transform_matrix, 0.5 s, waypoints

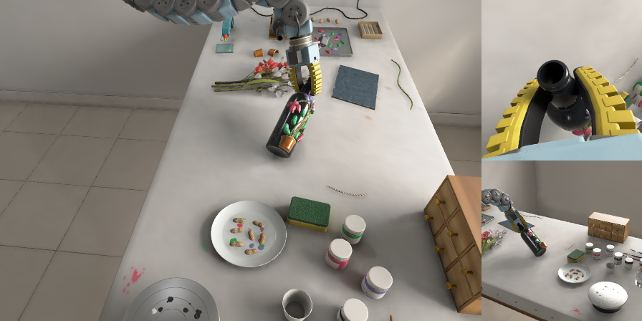R 778 -135 106, 25 -39 -89, 76 -49 43, 32. Base. Camera 680 -960 679, -9 68 -73, 99 11 -2
matrix: 0.601 0.759 0.251 0.778 0.780 -0.490 -0.388 -0.135 -0.172 0.429 -0.887 0.106; gripper: 0.032
base: 0.000 0.000 0.000

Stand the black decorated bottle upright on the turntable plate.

matrix: 0.640 0.677 0.365 0.765 0.766 -0.600 -0.231 -0.162 0.063 0.427 -0.902 0.143; gripper: 0.004
